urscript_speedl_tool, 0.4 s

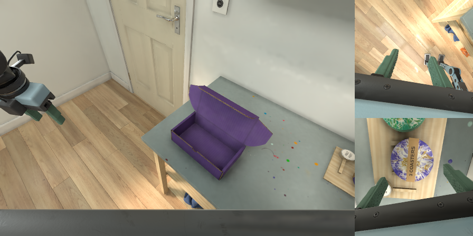R 635 534 214, 15 98 -9, -46 -1 -89, 110. L -357 369 312, 0 99 13, 99 2 -16, 60. Base. Head 0 50. Camera 616, 0 76 64, 100 0 0

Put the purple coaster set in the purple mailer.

speedl(in_tool([0.020, -0.007, 0.123, 0.00, 0.00, 0.00]), a=5) # right
rq_move(0) # right
speedl(in_tool([0.000, 0.000, 0.000, 0.00, 0.00, 0.00]), a=5) # left
rq_move(117) # left
set_base([0.000, 0.000, 0.000])
set_head([0.00, 0.00])
